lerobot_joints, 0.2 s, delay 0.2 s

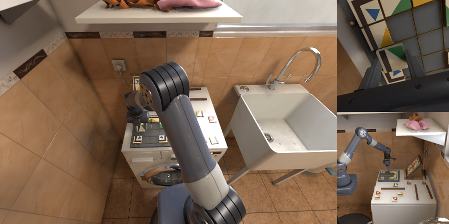R joints -30 48 79 0 53 37, 493 252 60, 0 -1 -100, -11 -99 0, 44. Torso joints 538. Base. Camera 19 146 711, 66 -7 -75, -11 -99 0
{"j1.pos": -30.2, "j2.pos": 47.8, "j3.pos": 79.2, "j4.pos": -0.4, "j5.pos": 53.0, "j6.pos": 36.5, "grip.pos": 40, "t1.pos": 537.8, "forward.pos": 0.0, "left.pos": 0.0, "turn_left.pos": 0.0}

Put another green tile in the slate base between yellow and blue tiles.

{"j1.pos": -32.5, "j2.pos": 49.4, "j3.pos": 78.7, "j4.pos": -0.4, "j5.pos": 51.9, "j6.pos": 37.3, "grip.pos": 36, "t1.pos": 537.8, "forward.pos": 0.0, "left.pos": 0.1, "turn_left.pos": 0.0}
